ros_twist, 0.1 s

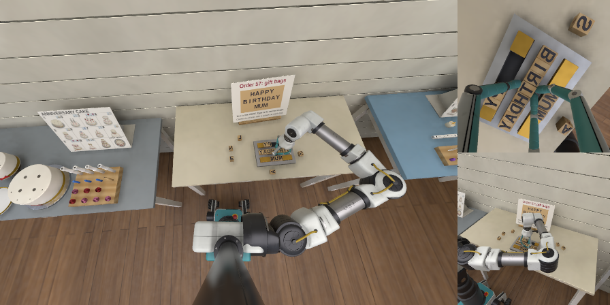R 458 -291 32, 0 1 -100, -100 -10 0, 22, tips 0 -34 200, 8 5 200, -7 5 200. Base. Camera 114 -9 921, 36 1 -93, 1 -100 -1

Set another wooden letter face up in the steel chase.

twist: {linear: {x: 0.000, y: 0.000, z: 0.000}, angular: {x: 0.00, y: 0.00, z: 0.00}}
gripper: {position: 0.007}
thumb: {thumb_x: 0.000, thumb_y: 0.000, thumb_z: 0.000}
index: {index_x: 0.000, index_y: 0.000, index_z: 0.000}
middle: {middle_x: 0.000, middle_y: 0.000, middle_z: 0.000}
cmd_vel: {linear: {x: 0.000, y: 0.000}, angular: {z: 0.00}}
